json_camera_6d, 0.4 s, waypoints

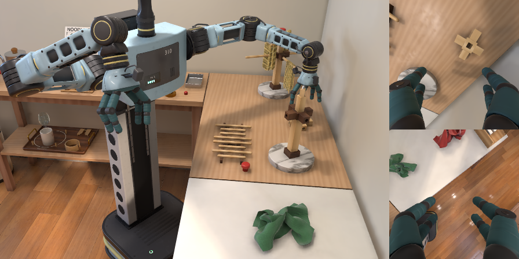R -161 -15 905, 17 97 19, -70 25 -66, 66, tips 19 -41 131, 19 41 131, -19 41 131, -19 -41 131. L 472 -122 1591, 1 88 48, 88 -24 42, 99, tips 19 58 131, 19 -58 131, -19 -65 131, -19 66 131. Base. Camera 897, 0 -85 -53
{"right": {"position": [-0.161, -0.015, 0.905], "rotation": [0.690, 0.023, -0.724, -0.705, 0.250, -0.664], "gripper": 0.066, "thumb": [0.019, -0.041, 0.131], "index": [0.019, 0.041, 0.131], "middle": [-0.019, 0.041, 0.131], "ring": [-0.019, -0.041, 0.131]}, "left": {"position": [0.472, -0.122, 1.591], "rotation": [-0.484, -0.413, 0.771, 0.875, -0.235, 0.423], "gripper": 0.099, "thumb": [0.019, 0.058, 0.131], "index": [0.019, -0.058, 0.131], "middle": [-0.019, -0.065, 0.131], "ring": [-0.019, 0.066, 0.131]}, "base": [0.000, 0.000, 0.000]}

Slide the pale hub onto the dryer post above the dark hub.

{"right": {"position": [-0.161, -0.016, 0.905], "rotation": [0.690, 0.023, -0.724, -0.705, 0.249, -0.664], "gripper": 0.066, "thumb": [0.019, -0.041, 0.131], "index": [0.019, 0.042, 0.131], "middle": [-0.019, 0.041, 0.131], "ring": [-0.019, -0.041, 0.131]}, "left": {"position": [0.489, -0.085, 1.694], "rotation": [-0.733, -0.361, 0.577, 0.681, -0.386, 0.623], "gripper": 0.099, "thumb": [0.019, 0.058, 0.131], "index": [0.019, -0.058, 0.131], "middle": [-0.019, -0.058, 0.131], "ring": [-0.019, 0.059, 0.131]}, "base": [0.000, 0.000, 0.000]}
